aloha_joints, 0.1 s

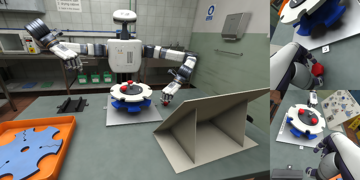R joints 107 65 -87 89 129 -87 -38, 496 -300 227, -16 6 -99, 33 94 0, 26, tips 15 19 124, 15 76 126, 6 43 74, -10 40 66, -22 39 60. L joints 79 62 -85 101 105 -55 -37, 529 226 16, 0 0 -100, -36 93 0, 21, tips 15 -21 124, 15 -72 126, 6 -43 74, -10 -40 66, -21 -39 59. Torso joints 618. Base. Camera 1157 -86 420, -89 15 -44, 15 99 3
[1.372, 1.079, -1.479, 1.765, 1.835, -0.959, -0.645, 0.22, 0.015, -0.021, 0.124, 0.015, -0.072, 0.126, 0.006, -0.043, 0.074, -0.010, -0.040, 0.066, -0.021, -0.039, 0.059, 1.859, 1.138, -1.514, 1.552, 2.249, -1.510, -0.666, 0.27, 0.015, 0.019, 0.124, 0.015, 0.076, 0.126, 0.006, 0.043, 0.074, -0.010, 0.040, 0.066, -0.022, 0.039, 0.060, 0.618, 0.000, 0.000, 0.000]

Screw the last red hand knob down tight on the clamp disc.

[1.373, 1.079, -1.479, 1.765, 1.835, -0.959, -0.645, 0.17, 0.015, -0.023, 0.124, 0.015, -0.067, 0.126, 0.006, -0.044, 0.074, -0.010, -0.041, 0.066, -0.021, -0.039, 0.059, 1.859, 1.138, -1.515, 1.552, 2.249, -1.510, -0.666, 0.27, 0.015, 0.019, 0.125, 0.015, 0.076, 0.126, 0.006, 0.043, 0.074, -0.010, 0.040, 0.065, -0.021, 0.039, 0.059, 0.618, 0.000, 0.000, 0.000]
